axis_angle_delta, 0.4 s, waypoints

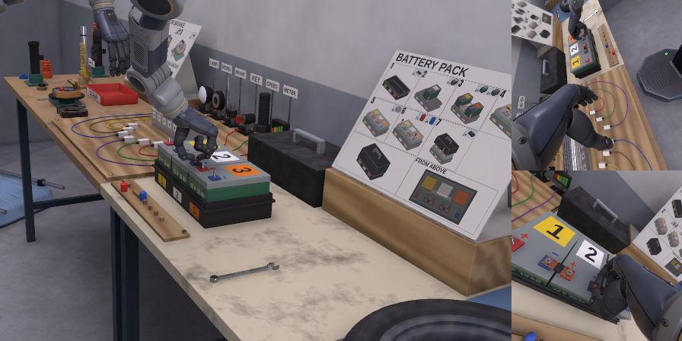R 480 -186 104, 1 1 -100, 99 -10 1, 0, tips 17 35 106, 19 55 108, 7 45 63, -10 43 56, -22 42 51. L 420 270 252, -7 25 -97, -25 93 26, 85, tips 15 3 124, 21 -97 125, 4 -97 125, -12 -98 122, -27 -94 107. Base. Camera -90 -1344 534, 50 80 -32, 86 -51 6

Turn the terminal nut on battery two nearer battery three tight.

right position: -0.3 0.1 -0.2; rotation: 0.00 0.02 -1.00 43.1; gripper: 0.0; thumb: 0.1 0.5 -0.3; index: 0.1 -0.6 -0.4; middle: 0.0 0.0 0.0; ring: 0.0 -0.1 0.0; little: 0.1 -0.1 0.1
left position: 0.0 0.0 0.0; rotation: -0.99 -0.08 -0.13 0.1; gripper: 8.5; thumb: 0.0 0.0 -0.1; index: 0.0 0.0 0.0; middle: 0.0 0.0 0.0; ring: 0.0 0.0 0.0; little: -0.1 -0.3 -0.1
base: 0.0 0.0 0.0
